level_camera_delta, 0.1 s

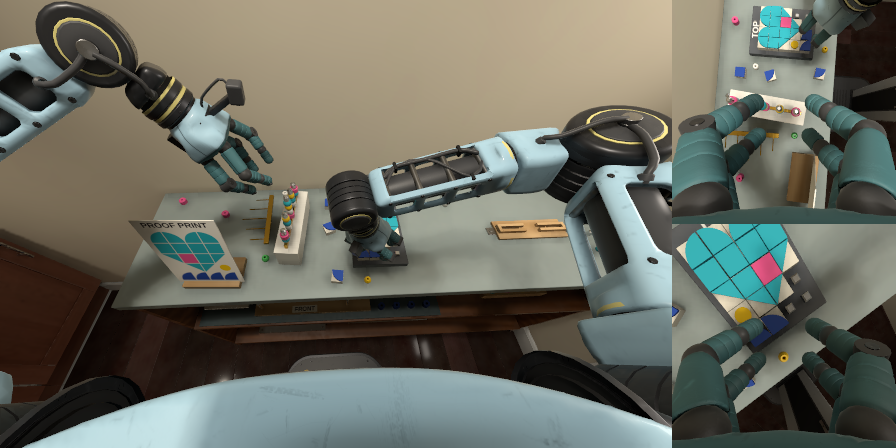R 91 464 253, 31 93 19, 83 -17 -53, 36, tips 19 -26 131, 19 26 131, -19 26 131, -19 -26 131. L -136 287 300, 50 86 7, 12 2 -99, 35, tips 19 26 131, 19 -26 131, -19 -26 131, -19 26 131. Base. Head -3 56. Camera 572, 0 83 55, 100 0 0

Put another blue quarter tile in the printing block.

R433523484500458497500i500500500m500500500r500500500 L480512500498499498501t500500500i500500500m500500499r500500499 B500500500
